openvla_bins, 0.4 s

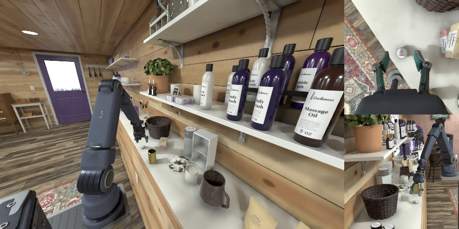R -230 203 882, -2 68 73, 100 -1 3, 60. Camera 540, 0 -95 -32

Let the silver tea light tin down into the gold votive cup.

127 130 129 128 128 128 159
